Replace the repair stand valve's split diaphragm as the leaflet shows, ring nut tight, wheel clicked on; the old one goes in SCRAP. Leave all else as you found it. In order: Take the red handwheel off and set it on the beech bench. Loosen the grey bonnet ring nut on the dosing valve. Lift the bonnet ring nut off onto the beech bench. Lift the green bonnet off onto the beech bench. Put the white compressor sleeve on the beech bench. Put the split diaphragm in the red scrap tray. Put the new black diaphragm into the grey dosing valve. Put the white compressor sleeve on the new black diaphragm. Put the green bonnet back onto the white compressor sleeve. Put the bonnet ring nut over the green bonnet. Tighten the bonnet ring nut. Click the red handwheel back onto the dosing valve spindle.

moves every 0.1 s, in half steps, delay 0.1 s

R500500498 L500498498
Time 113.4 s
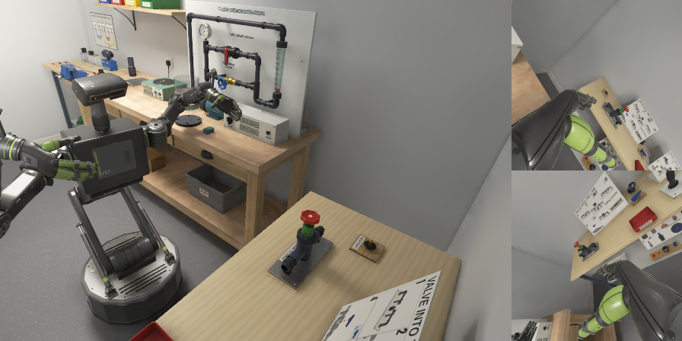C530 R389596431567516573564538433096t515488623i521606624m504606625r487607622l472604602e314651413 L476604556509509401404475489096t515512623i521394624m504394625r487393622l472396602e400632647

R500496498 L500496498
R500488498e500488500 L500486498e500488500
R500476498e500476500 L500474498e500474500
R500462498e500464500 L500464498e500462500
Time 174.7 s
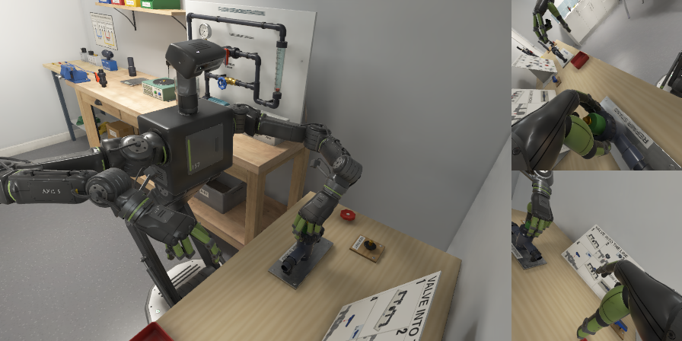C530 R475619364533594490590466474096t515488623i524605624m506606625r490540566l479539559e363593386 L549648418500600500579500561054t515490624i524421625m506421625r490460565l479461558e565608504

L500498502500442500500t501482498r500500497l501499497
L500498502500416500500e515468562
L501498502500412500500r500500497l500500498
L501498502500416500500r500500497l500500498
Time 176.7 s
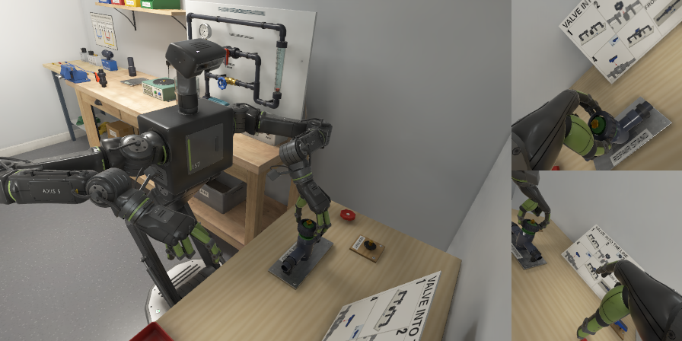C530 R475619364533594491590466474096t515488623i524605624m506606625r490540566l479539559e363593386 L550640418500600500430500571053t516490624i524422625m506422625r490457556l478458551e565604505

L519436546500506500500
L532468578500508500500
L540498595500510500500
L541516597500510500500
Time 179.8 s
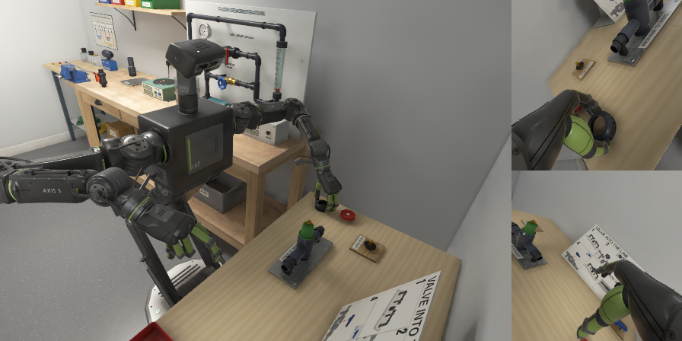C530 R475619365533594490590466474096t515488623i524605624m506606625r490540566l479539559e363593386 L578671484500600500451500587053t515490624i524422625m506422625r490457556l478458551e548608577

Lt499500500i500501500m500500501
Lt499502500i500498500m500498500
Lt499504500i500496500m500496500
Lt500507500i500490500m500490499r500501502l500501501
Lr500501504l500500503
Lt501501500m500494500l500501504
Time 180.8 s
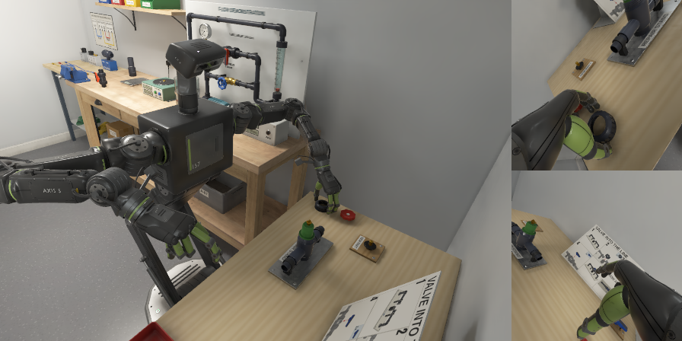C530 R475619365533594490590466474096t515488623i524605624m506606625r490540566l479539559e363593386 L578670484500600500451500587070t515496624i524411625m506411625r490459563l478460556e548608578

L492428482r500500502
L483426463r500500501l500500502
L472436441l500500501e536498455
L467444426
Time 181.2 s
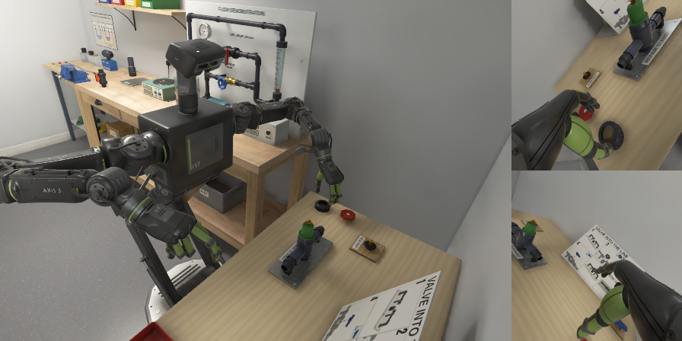C530 R475619365533594490590466474096t515488623i524605624m506606625r490540566l479539559e363593386 L576656480500600500451500587069t515495624i524411625m506412625r490460566l479461559e550607576

L466450421
L464452421
L464452421
L464452421
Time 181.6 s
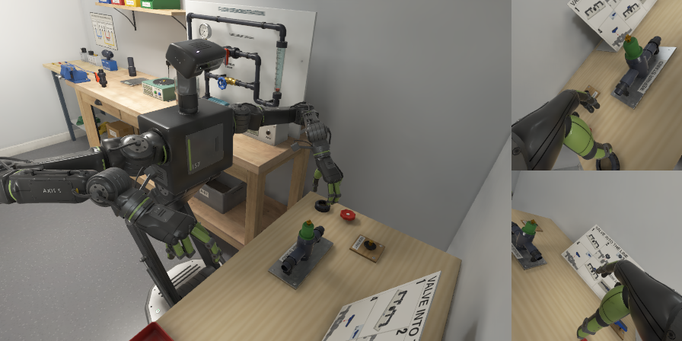C530 R475619365533594490590466474096t515488623i524605624m506606625r490540566l479539559e363593386 L569645463500600500450500587069t515495624i524411625m506412625r490460566l478461560e560607560

L464452421e530480405
L464452421
L464454421
L462460420
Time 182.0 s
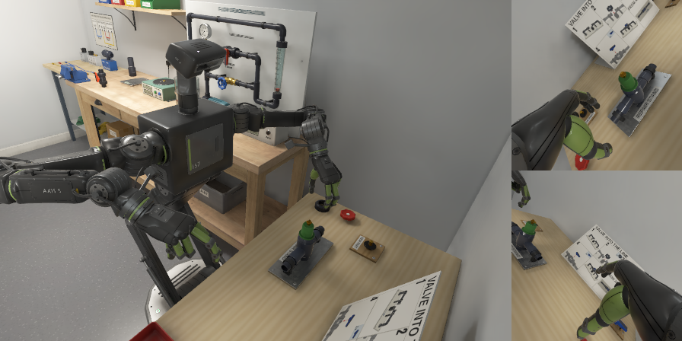C530 R475619365533594490590466474096t515488623i524605624m506606625r490540566l479539559e363593386 L562635445500600500450500587069t515495624i524411625m506412625r490460566l478461560e567603539

L461468416
L463488416
L464510421
L472536441e492510442
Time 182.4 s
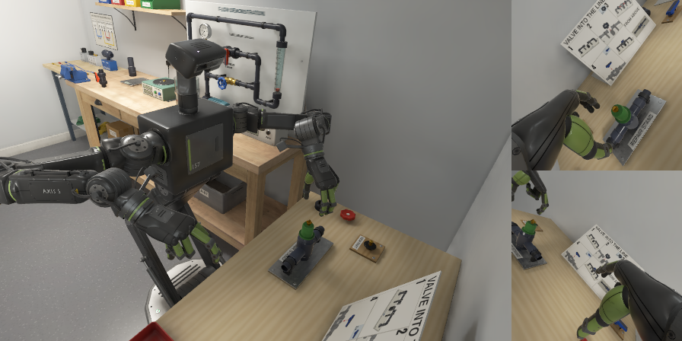C530 R475619364533594490590466474096t515488623i524605624m506606625r490540566l479539559e363593386 L553629426500600500450499587069t515495624i524411625m506412625r490460566l478461560e567600518

L483558471
L496560493
L500546502
L501526504
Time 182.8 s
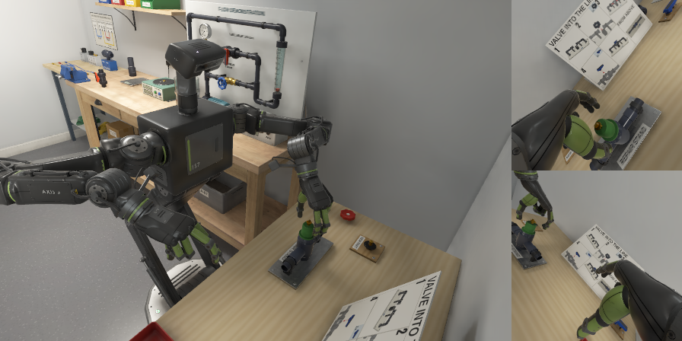C530 R475619364533594491590466474096t515488623i524605624m506606625r490540566l479539559e363593386 L549640417500600501450499587069t515495624i524411625m506412625r490460566l478461560e566604509

L499510504
hold
hold
hold
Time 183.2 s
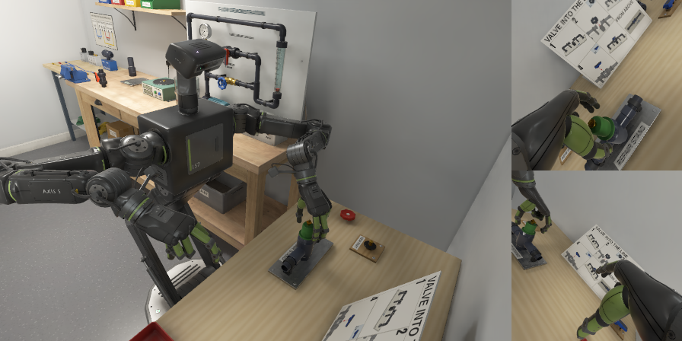C530 R475619364533594490590466474096t515488623i524605624m506606625r490540566l479539559e363593386 L549644418500600500450500587069t515495624i524411625m506412625r490460566l478461560e566607510

hold
hold
L501496504
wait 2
L499498504
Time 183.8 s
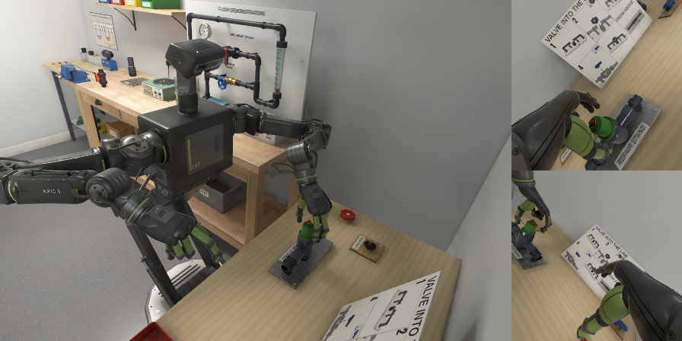C530 R475619364533594491590466474096t515488623i524605624m506606625r490540566l479539559e363593386 L550643418500600500451500587069t515495624i524411625m506412625r490460566l478461560e566607510

hold
Lt500495500i499506500m500505500
hold
Lt500495500m500505500
Lt500495500i500505500m500505500
Lt500495500i500505500m500505500
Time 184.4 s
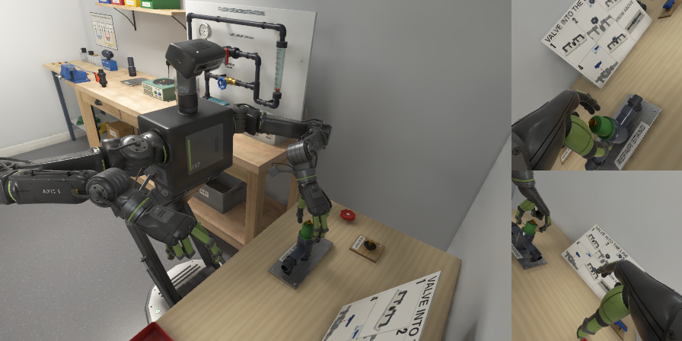C530 R475619364533594491590466474096t515488623i524605624m506606625r490540566l479539559e363593386 L550643418500600500450500587059t515491624i523417625m506416625r490460566l478461560e566607510

Li500505500m500505500
Lt500496500i500505500m500505500
Lt500496500i500505500m500505500
Lt500496500i500505500m500505500
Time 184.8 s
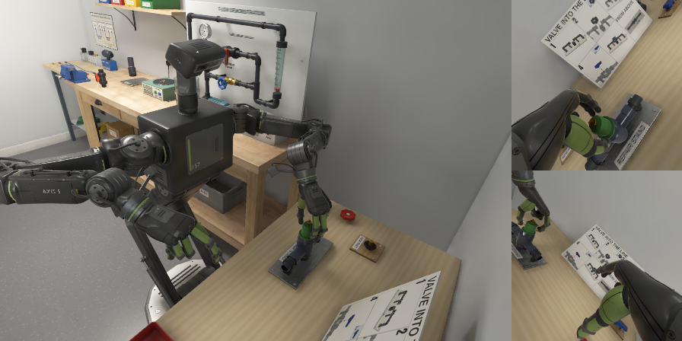C530 R475619364533594491590466474096t515488623i524605624m506606625r490540566l479539559e363593386 L550643418500600500450500587048t515486624i523423625m506422625r490460566l478461560e566607510

Lt500496500i500505500m500505500
Lt500496500i500505500m500505500
Lt500496500i500505500m500505500
Lt500496500i500505500m500505500
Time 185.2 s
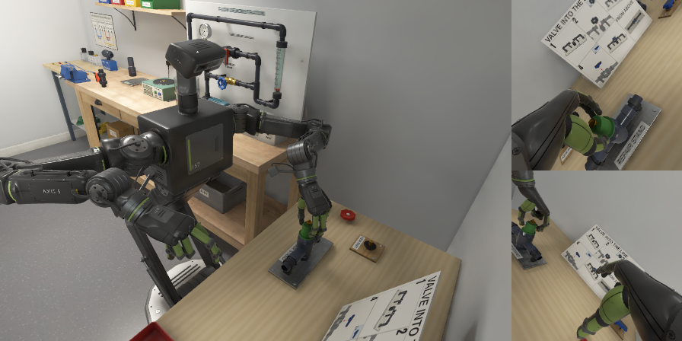C530 R475619364533594491590466474096t515488623i524605624m506606625r490540566l479539559e363593386 L550643418500600500450500587037t515481624i523429625m506428625r490460566l478461560e566607510

Lt500496500i500505500m500505500
Lt500496500i500505500m500505500
Lt500497500i500501500m500501500
Lt500492498i500503499m500503498r500500498l500500499
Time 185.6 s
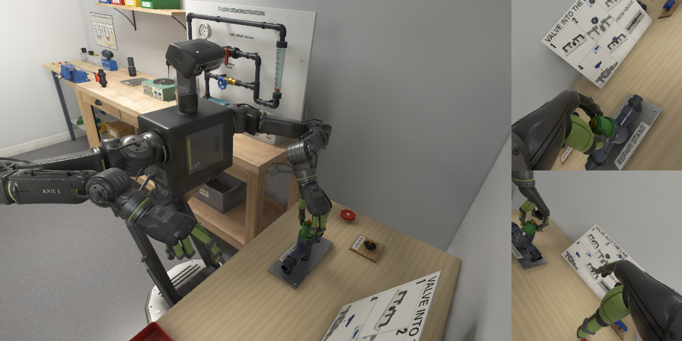C530 R475619364533594491590466474096t515488623i524605624m506606625r490540566l479539559e363593386 L550643418500600500450500587030t515478625i524434626m506433626r490460566l478461560e566607510

Lt501486497i499505498m500505497r500500497l501500497
L499494504t501485496i499506498m500507497
L501476504t501485497i499507498m500508498r500500497l501499497
L505456505r500500497l501499498
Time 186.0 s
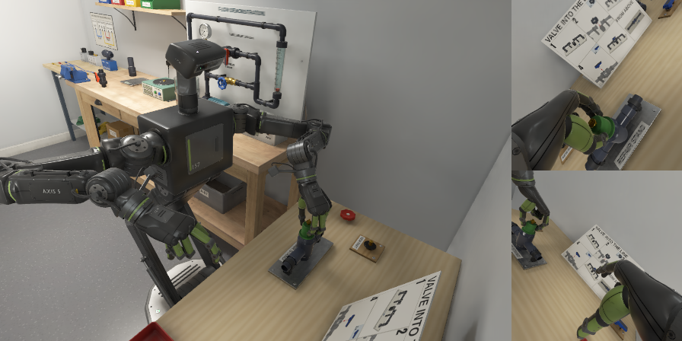C530 R475619364533594491590466474096t515488623i524605624m506606625r490540566l479539559e363593386 L550643418500600500451500587028t516476624i524434625m506433625r490460563l479461557e566606510

L521448522l500500498
L541452541r500500497l500500498
L559476560
L569506569m499508497r500499497l500499498e507504580
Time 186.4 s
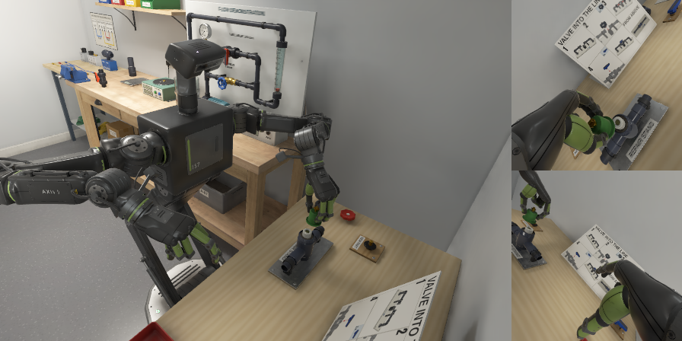C530 R475619364533594491590466474096t515488623i524605624m506606625r490540566l479539559e363593386 L556633424500600500450500587028t516476624i524434625m507433625r490460560l479460554e567602515

L571530570e501514585
L568542565e496524580
L565550562r500499498l500499498e492526572
L563556561e489520567
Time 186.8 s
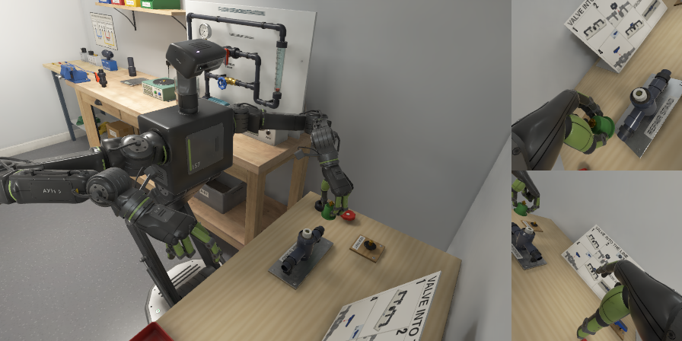C530 R475619365533594490590466474096t515488623i524605624m506606625r490540566l479539559e363593386 L571640438500600500451500587028t516476624i524434625m506433625r490459558l478459553e567605532

L558562558
L549568550r499499499
L531574533
L513576516
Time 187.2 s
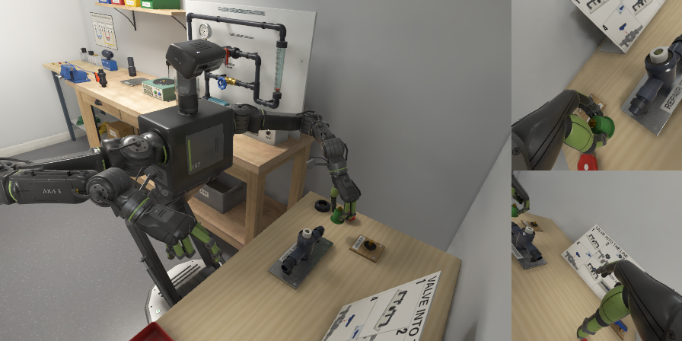C530 R475619365533594490590466474096t515488623i524605624m506606625r490540566l479539559e363593386 L583655450500600500451500587028t516476624i524434625m506433625r490458556l478458551e565610546

L503560505
L500538502
L498516500
hold
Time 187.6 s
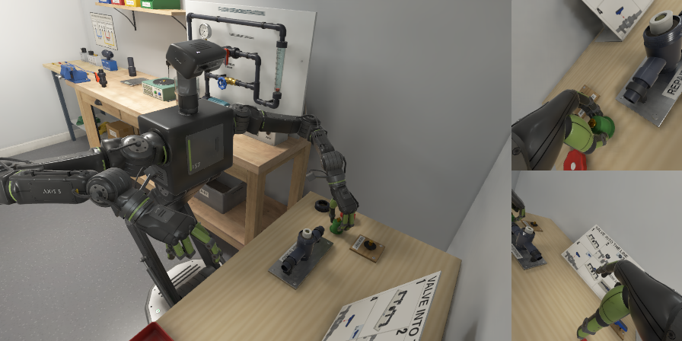C530 R475619365533594490590466474096t515488623i524605624m506606625r490540566l479539559e363593386 L584667451500600500451500587028t516476624i524434625m506433625r490458556l478458551e564615548

hold
L500498502
hold
hold
hold
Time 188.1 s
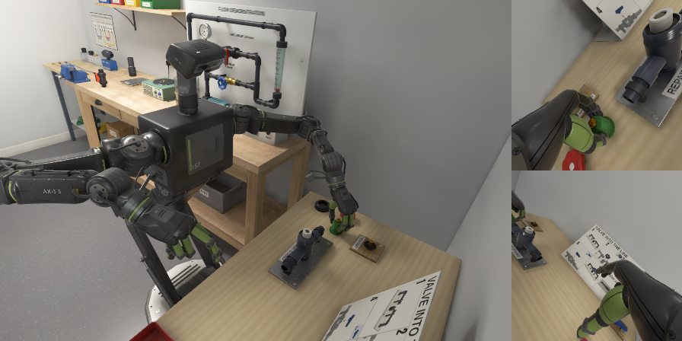C530 R475619365533594490590466474096t515488623i524605624m506606625r490540566l479539559e363593386 L584667450500600500451500587028t516476624i524434625m506433625r490458556l478458551e564616548

L498498500
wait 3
Lt500493499i499504500m500504499
Lt501500500i500501500m500501500
Lt500502500i500498500m500498500
Lt500504500i500495500m500496500
Lt500509500i500488500m500489500r500501502l500501501
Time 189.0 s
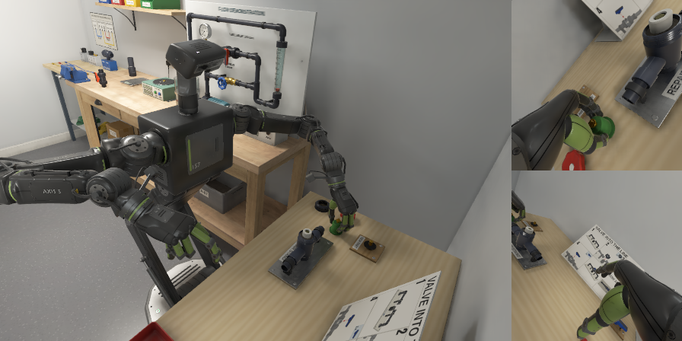C530 R475619365533594490590466474096t515488623i524605624m506606625r490540566l479539559e363593386 L584667450500600500451500587031t516478625i524433625m506432626r490458556l478458551e564616547

Lt499508500r501503503l501503503
Lt499504500r500502506l501502505
Li500498500
Lt500499500r500500503l500500502
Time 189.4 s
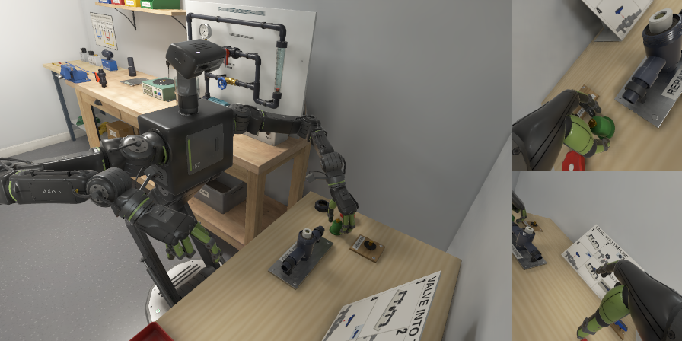C530 R475619365533594490590466474096t515488623i524605624m506606625r490540566l479539559e363593386 L584667450500600500451500587049t515486625i524422626m506422626r490460559l479461554e564616547

Lr500500502l500500502
L500486502r500500502
L500466502r500500502
L496444499r500500502l501500502
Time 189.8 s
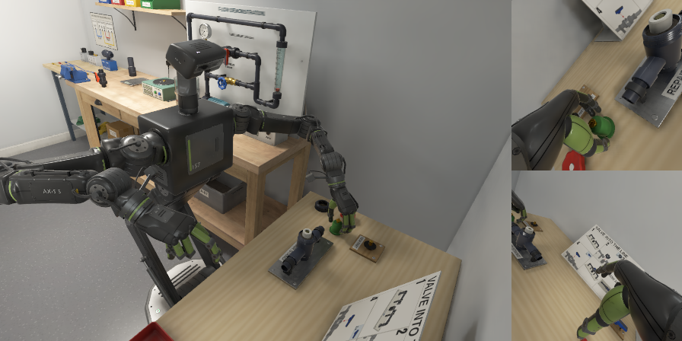C530 R475619365533594490590466474096t515488623i524605624m506606625r490540566l479539559e363593386 L584666450500600500451500587049t515485625i524422626m506421626r490460563l478461557e564616547

L491426496r500500502
L476424482
L456434462l500500501e513472458
L441446448
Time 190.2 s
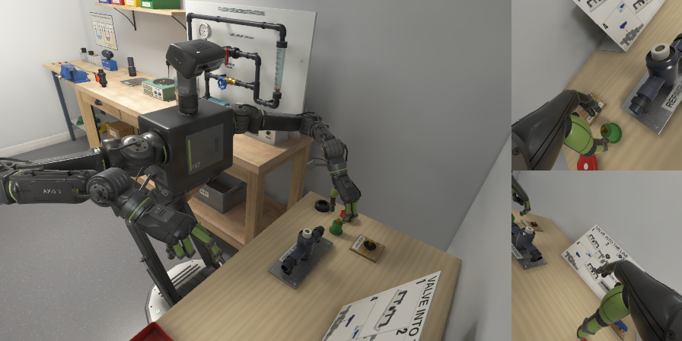C530 R475619365533594490590466474096t515488623i524605624m506606625r490540566l479539559e363593386 L581652448500600500450500587049t515485625i524422626m506421626r490460565l479461559e565611545

L436456443
L433462440
L431466439
L431474439
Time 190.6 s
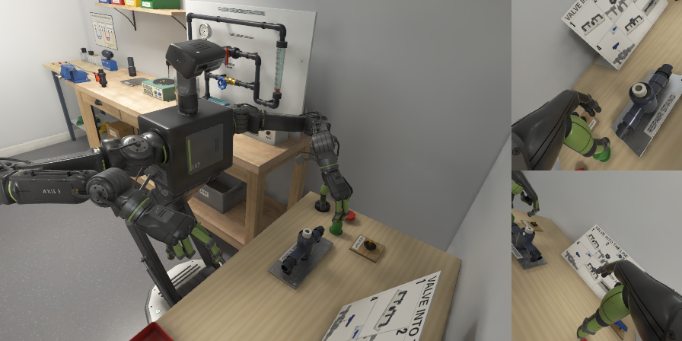C530 R475619364533594490590466474096t515488623i524605624m506606625r490540566l479539559e363593386 L568642436500600500450500587049t515485625i524422626m506421626r490460566l479461559e567607532

L431484439e496486417
L438504445e493494428
L451528459
L469538476
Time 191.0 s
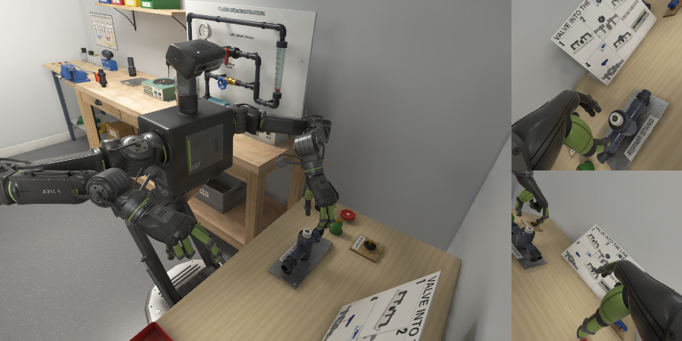C530 R475619364533594490590466474096t515488623i524605624m506606625r490540566l479539559e363593386 L553640422500600500450500587049t515485625i524422626m506421626r490460566l479461559e567605514

L487536493
L498522501
L499510504
hold
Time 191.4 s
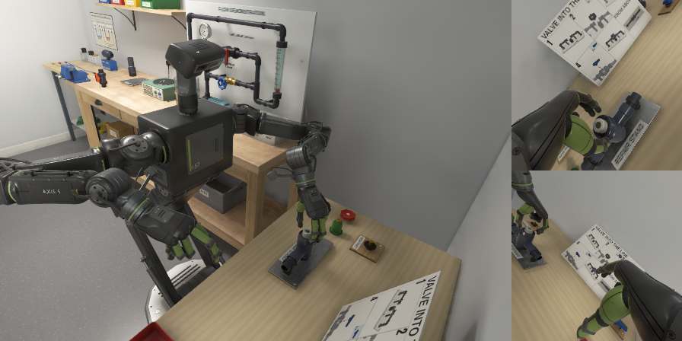C530 R475619364533594490590466474096t515488623i524605624m506606625r490540566l479539559e363593386 L549647418500600500450500587049t515485625i524422626m506421626r490460566l479461559e566609510

hold
hold
Lt500495500i500505500m500506500
hold
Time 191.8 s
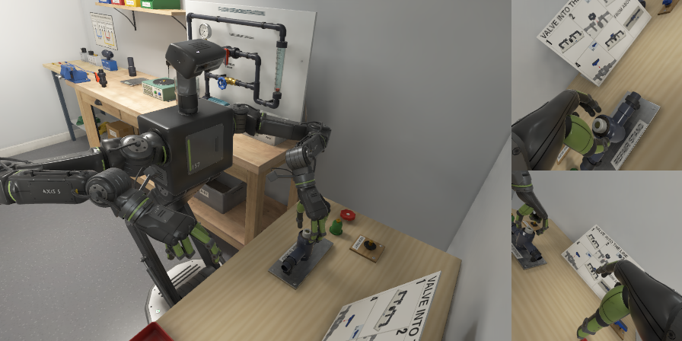C530 R475619364533594491590466474096t515488623i524605624m506606625r490540566l479539559e363593386 L549647418500600500450500587049t515485625i524422626m506421626r490460566l479461559e566609510

Lt500495500i500505500
Lt500495500i500506500m500506500
Lt500496500i500506500m500506500
Lt500495500i500506500m500501500
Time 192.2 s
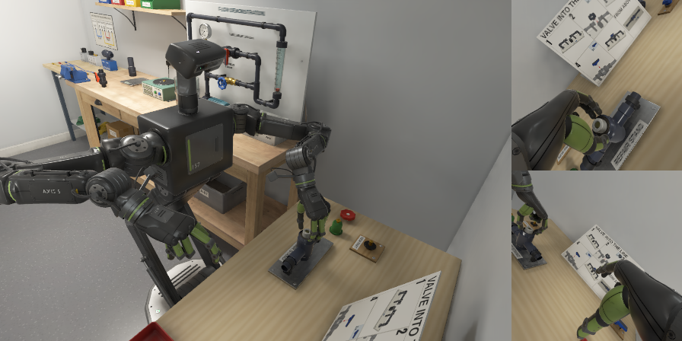C530 R475619364533594490590466474096t515488623i524605624m506606625r490540566l479539559e363593386 L549647418500600500450500587037t515480625i524428626m506427626r490460566l479461559e566609511

Lt500495500i500506500
Lt500495500i500506500
Lt500495500i500501500
Lt500495499
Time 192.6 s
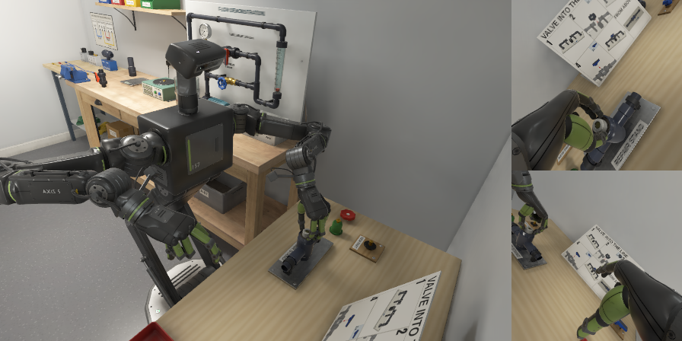C530 R475619364533594491590466474096t515488623i524605624m506606625r490540566l479539559e363593386 L549647418500600500450500587029t515474625i524433626m506428626r490460566l479461559e566609511

Lt500498499i499504499m500502499
Lt500494499i499507499m500504499l500500499
Lt500494498i499508498m500505498r500500498l500499498
Lm500503499r500500497l501500497
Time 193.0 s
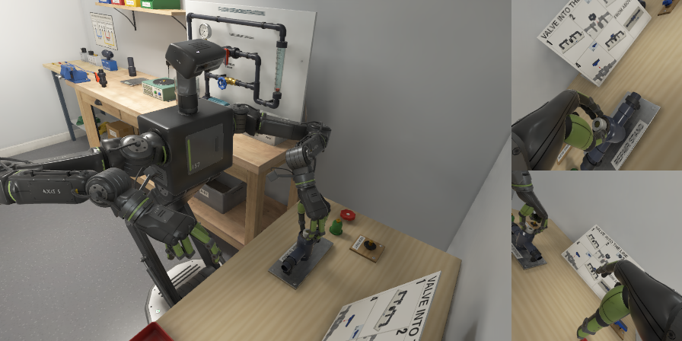C530 R475619364533594490590466474096t515488623i524605624m506606625r490540566l479539559e363593386 L549647418500600500450500587025t515471624i524433626m506430625r490460566l479461559e566609511

Lr500500497l501500497
Lt501494499m500502500r500500497l501500498
L501486502t501493499i499504499r500500497l500500498
L501466502t501494499l500500498
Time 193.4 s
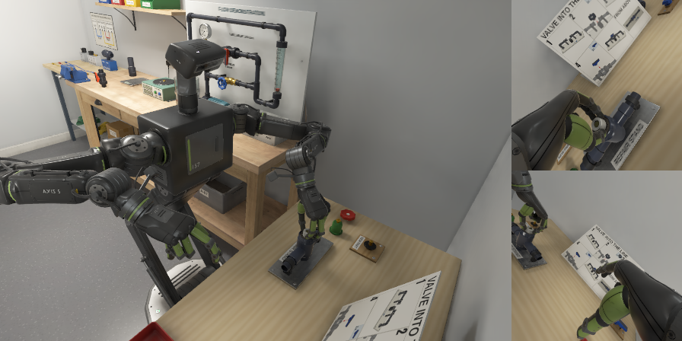C530 R475619364533594490590466474096t515488623i524605624m506606625r490540566l479539559e363593386 L549647418500600500450500587020t515470624i524437625m506432624r490460562l479461556e566609511

L504450517r500500497l500499498
L510448550t501494498i500504499m500503499l501499498
L519468579r500499498
L523496597r500499498l500499498e507496597
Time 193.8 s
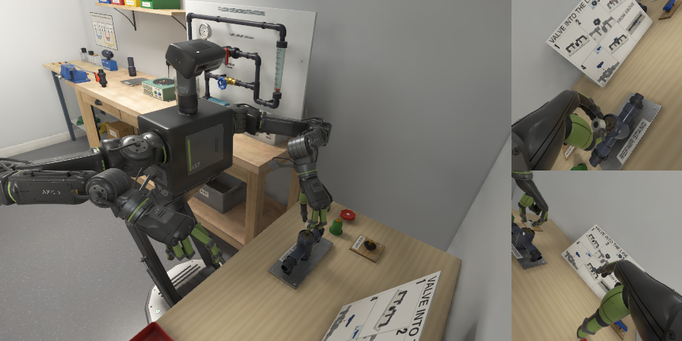C530 R475620364533594491590466474096t515488623i524605624m506606625r490540566l479539559e363593386 L550639423500600500450500587019t515468624i523438625m506432625r490460559l479460553e567605515

L524520601t500493499i499504500m500504499
L523534599r500499498
L523542597t500492498i499504499l500499499
L522546594t501490497i499505498m500506498r500499499
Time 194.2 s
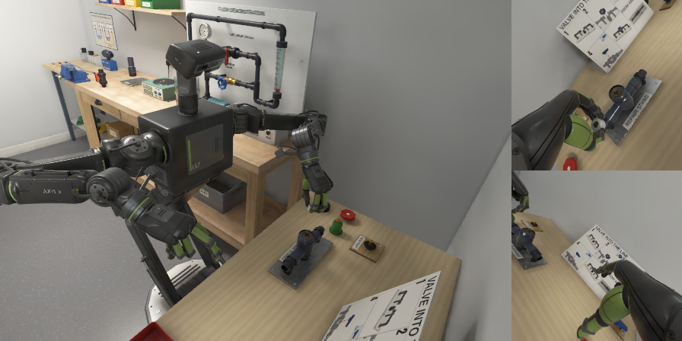C530 R475619365533594490590466474096t515488623i524605624m506606625r490540566l479539559e363594386 L556642444500600500450500587018t515468624i524439626m506432625r490459557l478459552e567607537

L521554588r499498499
L519564579i499505499
L514574557
L505582528
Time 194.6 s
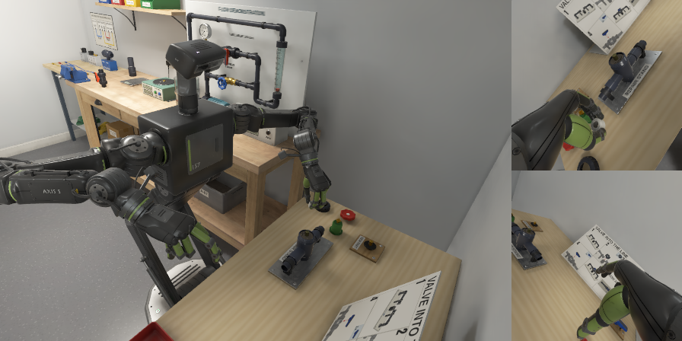C530 R475619365533594491590466474096t515488623i524605624m506606625r490540566l479539559e363593386 L560654462500600500450500587017t515468624i524439625m506433625r490457556l478458551e560610560

L502572509
L500552500e500508500
L500530500e500504498
L500510500
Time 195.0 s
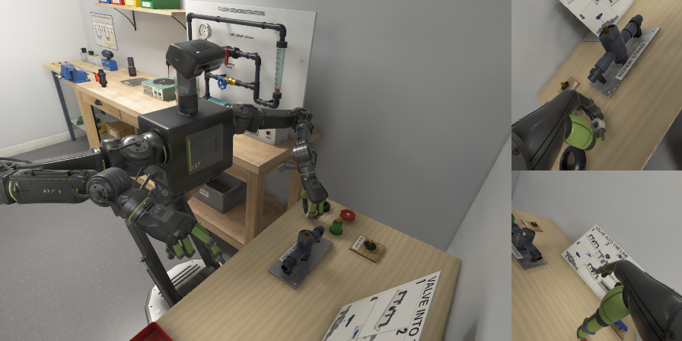C530 R475619365533594490590466474096t515488623i524605624m506606625r490540566l479539559e363593386 L561670466500600500451500587017t515468624i523439626m506433625r490457556l478458551e557614563

hold
hold
hold
Rt500511501i500485501m500488500 Lt500495499i500502499m500503499
Lt500499500i500501500m500501500
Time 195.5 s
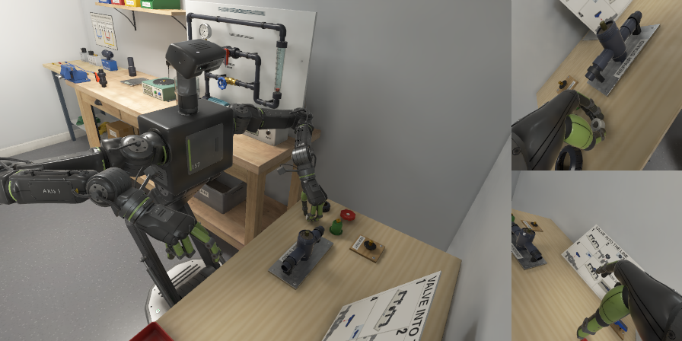C530 R475619365533594490590466474096t515488623i524605624m506606625r490540566l479539559e363593386 L561671466500600500451500587017t515468624i523439626m506433624r490457556l478458551e557614563

Rt500513501i500487500m500488500 Lt500502500i500498500m500498500
Rt500512500i500490500m500488500 Lt500504500i500495500m500495500
Rt500513500i500488500m500488500 Lt500510500i500486500m500489500r500501502l500501501
Rt500512500i500488500m500488500 Lt500510500i500487500r501503503l501503503
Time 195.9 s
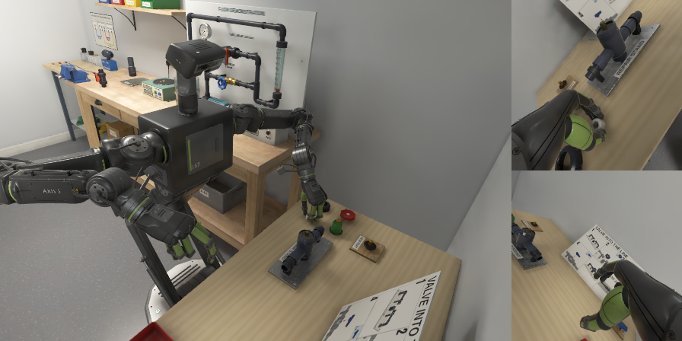C530 R475619365533594490590466474073t515502624i524588625m506592625r490540566l479539559e363593386 L561671466500600500451500587022t515471624i524437626m506431625r490457556l478458551e557614563

Rt500511500i500489500m500488500 Li500492500m500497501r500502506l500501504
Rt500511500i500490500m500488500 Lm500503500r500501504l500501503
Rt500510500i500495500m500489500 Ll500499504
Rt500508500i500496500m500495500 Lm500502500r500499504l501501504
